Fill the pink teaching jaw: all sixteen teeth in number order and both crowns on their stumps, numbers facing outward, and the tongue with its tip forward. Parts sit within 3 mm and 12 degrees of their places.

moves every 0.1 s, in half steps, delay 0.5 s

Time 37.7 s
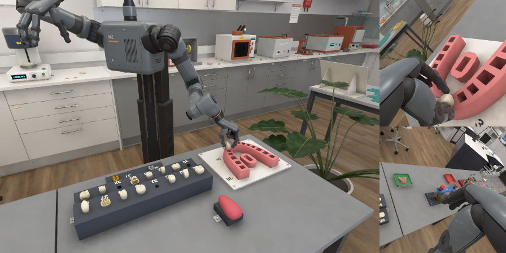C527 R392515430500600500458500409096t517487622i529606623m506607625r482607621e333487507 L548627462502600500401502490017t517477624i525432625m506456569r487458561e507581549

L443462441500520500500t501500500e519506454
L430480428502522499500r500500501e511512442
L427494423502522499500t500501500e504514437
L425500424501524502500e501514436
L425500426499524503500e496512437
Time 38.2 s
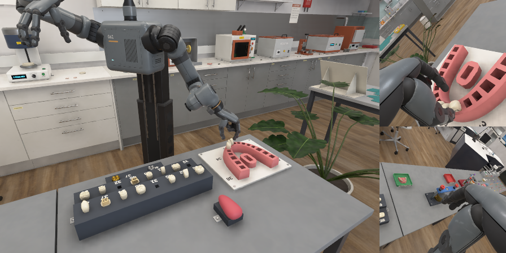C527 R392515431500600500458500409096t517487622i529606623m506607625r482607621e333487507 L544614458502600499400502494017t517477624i526430625m506456574r487460566e510581546

L424498429499522503500e494512436
L422498430500522500500
L422500430500522500500
L422500430500522500500
L421500431499522503500
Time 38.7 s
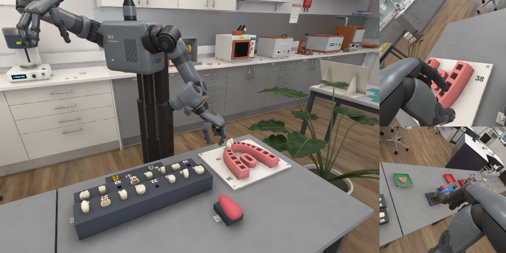C527 R392515430500600500458500409096t517487622i529606623m506607625r482607621e333487507 L524611437502600500401502516018t517478624i526430625m506456575r487460567e511585529

L419500432499522503500e479498435
L418498435500522500500
L418498435500520500500
L417500436499520503500
L417500436499520503500
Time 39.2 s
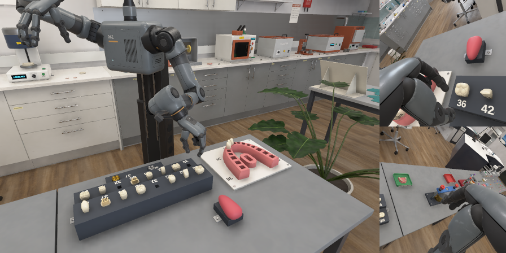C527 R392515430500600500458500409096t517487622i529606623m506607625r482607621e333487507 L503611417501600500407501536018t517478624i526430625m506456575r487460567e506587510

L416498439500520500500
L414498440500520500500e461482440
L415500442498518501500
L419502444498518501500
L429508452499516503500
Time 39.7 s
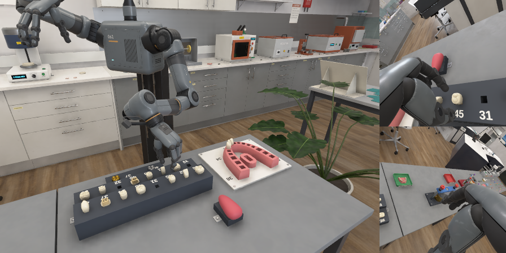C527 R392515430500600500458500409096t517487622i529606623m506607625r482607621e333487507 L480611399501600501416500554018t517478624i526430625m506456575r487460567e496585491

L439514462499512503500
L461520475500508500500
L481522488
L493516497498502501500
hold
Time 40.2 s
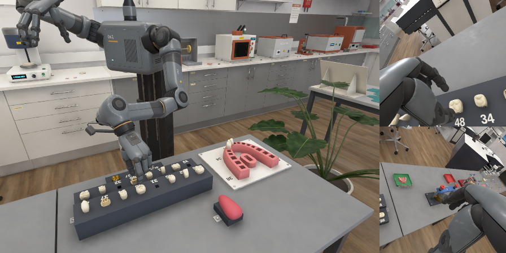C527 R392515430500600500458500409096t517487622i529606623m506607625r482607621e333487507 L457612383501600501426500568018t517478624i526430625m506456575r487460567e484580476

hold
L501500502
hold
L500510500
L502520499
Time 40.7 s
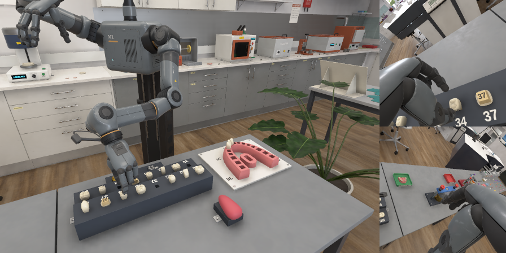C527 R392515430500600500458500409096t517487622i529606623m506607625r482607621e333487507 L451617379501600501429500571018t517478624i526430625m506456575r487460567e480579474

L503526501
L500528500t500497500i500503500
L500524500t500494500i499506500
L498516501i499506500
L498510501t500495500i499506500
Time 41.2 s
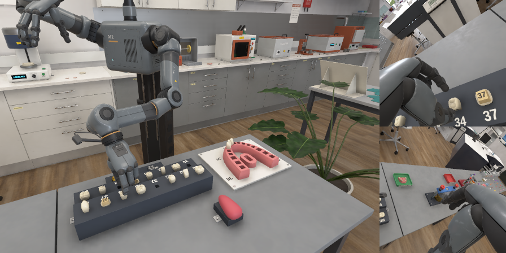C527 R392515430501600500458500409096t517487622i529606623m506607625r482607621e333487507 L452619379501600501429500571018t517478624i526430625m506456575r487460567e480579474

Lt500495500i499506500
Lt500500499i499507500
Lt501497499i500504499
Lt501493498i500507497m500500499r500500498
Lt501488497i499509496m500500497r500500497
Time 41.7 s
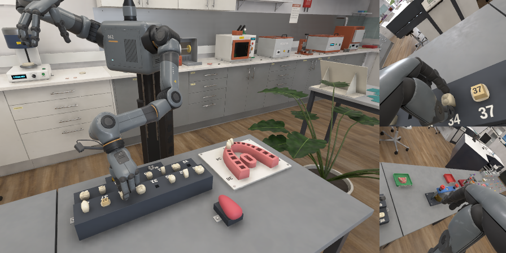C527 R392515430500600500458500409096t517487622i529606623m506607625r482607621e333487507 L452624379501600501429500571009t517472624i525437625m506456575r487460567e479580475

Lt501488497i499510496
Lt502488497m500500497r500500497
Lm500500497r500500497
Lm500500497r500500497
Lm500500497r500500497
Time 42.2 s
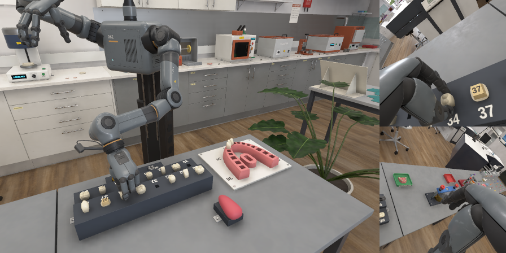C527 R392515430500600500458500409096t517487622i529606623m506607625r482607621e333487507 L452625379501600501429500571007t516472623i525440625m506456573r487460565e479580475

L498498501
Lm500500497r500499497
hold
L501492502t503489498m500500497r500499498
L501476502
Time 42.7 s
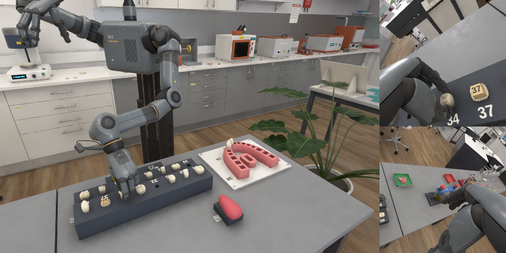C527 R392515430500600500458500409096t517487622i529606623m506607625r482607621e333487507 L452624379501600501429500571006t515471623i525440625m506456569r487460561e479580475

L503456501
L503430501i499511496m500499499r500499499e511490487
L516422511500494500500e518492491
L545434531500486500500
L571456548502480499500
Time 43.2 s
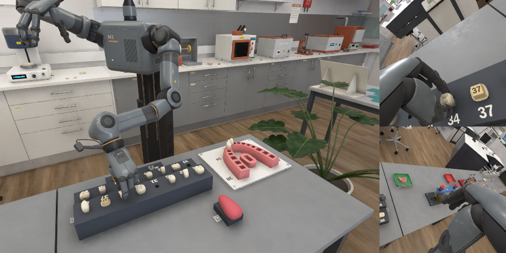C527 R392515430500600500458500409096t517487622i529606623m506607625r482607621e333487507 L451622379501600501429500571006t516471623i525439625m506456565r487459558e479580475

L585478558502478499500
L590494563500476500500
L591500564500474500500
L588500564502472499500
L588502564502470499500e538512552
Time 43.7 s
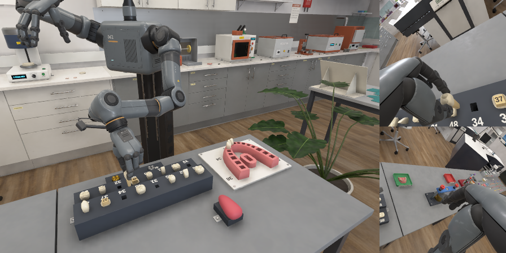C527 R391515430501600500458500409096t517487622i529606623m506607625r482607621e333487507 L460605385500600500423500564007t516471624i525440625m506455564r486458557e485580477

L587502566502470499500e539510553
L587502566502472499500
L587502566502470499500
L586500567501470497500e512510558
L583500567501470497500e489516558
